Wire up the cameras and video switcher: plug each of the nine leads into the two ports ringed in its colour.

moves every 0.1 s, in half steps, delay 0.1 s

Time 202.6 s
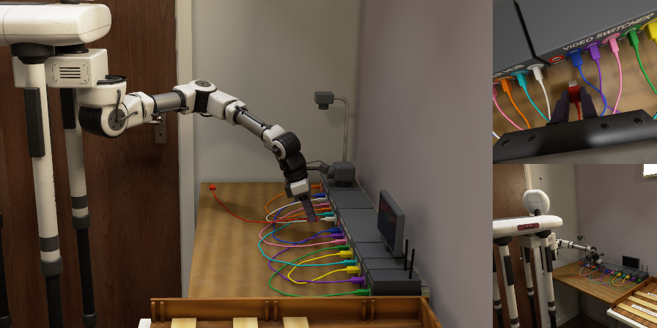C516 R549662671535594496490500400020e464583734

R543532520502486499500
R531530509
R518518503
R509506499
R504500500
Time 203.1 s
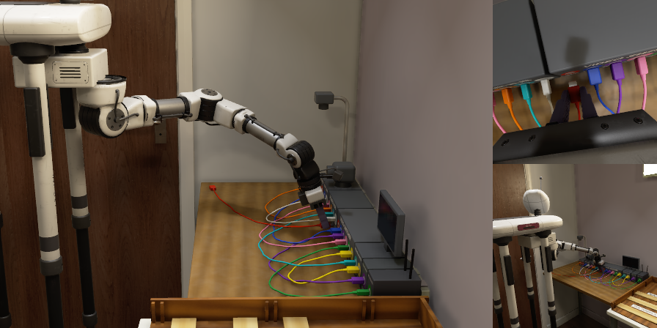C516 R559669676535594501502500400020e469589730

Re502494496
hold
hold
hold
hold
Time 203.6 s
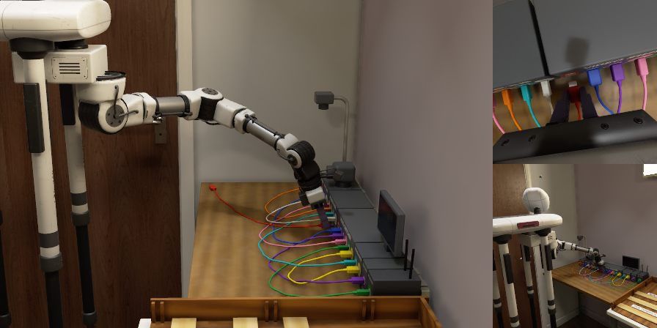C516 R559669676536593501501500400020e470589729

hold
R506500501498498504500
R510500501496496505500
R512502500
R512500500
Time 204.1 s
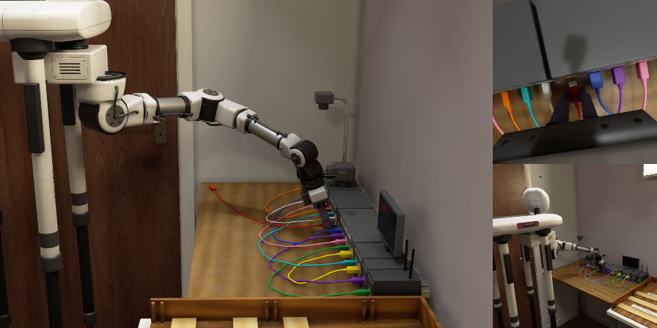C516 R561669676533594500503498400020e470589728

R513500501
R513500501
R513500501
R513500501
R517502501501500497500
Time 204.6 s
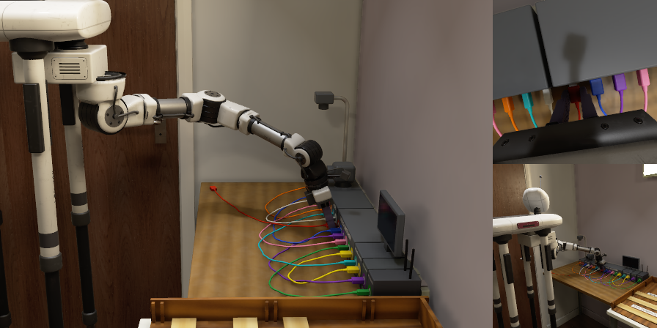C516 R564669676533594500503498400020e472590726

R522502501501500494500
R520502502
hold
hold
R507502500
R503500501500500500510
